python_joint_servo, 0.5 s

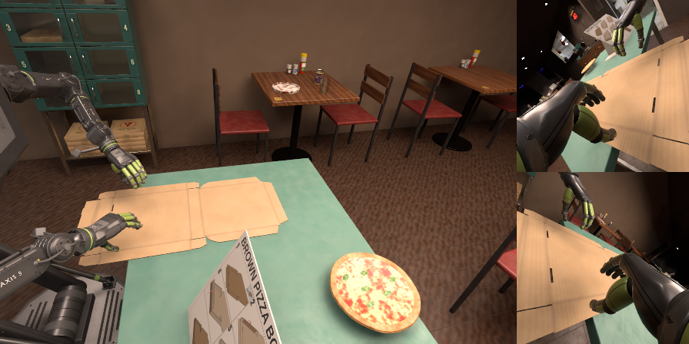R joints 26 67 -67 126 26 -16 22, 361 -127 61, 27 29 -92, 52 76 39, 61, tips 15 9 125, 21 84 126, 4 87 126, -12 87 122, -28 91 109. L joints 34 69 -77 127 4 -17 47, 357 134 61, 29 -27 -92, -55 74 -39, 63, tips 15 -8 124, 21 -85 125, 4 -86 125, -12 -88 122, -28 -91 109. Torso joints 456. Base. Camera 598 -790 742, 21 79 -58, 97 -22 4
right.servo_j([0.461, 1.164, -1.162, 2.193, 0.462, -0.278, 0.387])
right.gripper.move(0.061)
right.move_thumb(0.015, 0.009, 0.125)
right.move_index(0.021, 0.084, 0.126)
right.move_middle(0.004, 0.087, 0.126)
right.move_ring(-0.012, 0.087, 0.122)
right.move_little(-0.028, 0.091, 0.109)
left.servo_j([0.595, 1.205, -1.349, 2.221, 0.074, -0.289, 0.813])
left.gripper.move(0.063)
left.move_thumb(0.015, -0.008, 0.124)
left.move_index(0.021, -0.085, 0.125)
left.move_middle(0.004, -0.086, 0.125)
left.move_ring(-0.012, -0.088, 0.122)
left.move_little(-0.028, -0.091, 0.109)
torso.move(0.456)
base.move(0.000, 0.000, 0.000)

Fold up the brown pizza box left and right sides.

right.servo_j([0.842, 1.304, -1.717, 2.009, 0.433, 0.337, 0.284])
right.gripper.move(0.048)
right.move_thumb(0.015, 0.017, 0.124)
right.move_index(0.021, 0.077, 0.125)
right.move_middle(0.004, 0.079, 0.125)
right.move_ring(-0.012, 0.082, 0.122)
right.move_little(-0.028, 0.083, 0.109)
left.servo_j([0.280, 1.312, -1.100, 2.034, -0.002, 0.281, 0.651])
left.gripper.move(0.047)
left.move_thumb(0.015, -0.018, 0.124)
left.move_index(0.021, -0.077, 0.125)
left.move_middle(0.004, -0.078, 0.125)
left.move_ring(-0.012, -0.081, 0.122)
left.move_little(-0.028, -0.083, 0.109)
